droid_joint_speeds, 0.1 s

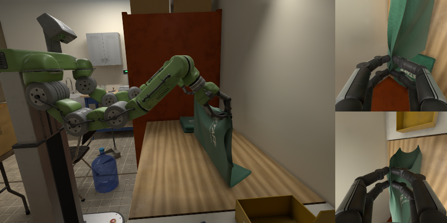R joints 9 45 42 44 151 109 -42, 787 -289 345, 67 -1 -74, -74 0 -67, 0, tips 19 -10 145, 18 6 144, -18 7 144, -18 -10 145. L joints 13 48 40 42 43 -107 24, 792 316 345, 67 0 -74, -74 1 -67, 1, tips 18 9 144, 18 -8 145, -18 -9 146, -18 5 144. Torso joints 660. Base. Camera 528 -935 533, 5 97 -25, 100 -6 -5

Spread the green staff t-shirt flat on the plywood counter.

[0.01, -0.08, 0.04, 0.05, 0.00, 0.02, -0.02, 1.00, 0.000, 0.000, 0.000, 0.000, 0.000, 0.000, 0.000, 0.000, 0.000, 0.000, 0.000, 0.000, 0.00, -0.09, 0.05, 0.05, 0.01, -0.02, 0.02, 1.00, 0.000, 0.000, 0.000, 0.000, 0.000, 0.000, 0.000, 0.000, 0.000, 0.000, 0.000, 0.000, 0.000, 0.000, 0.000, 0.00]
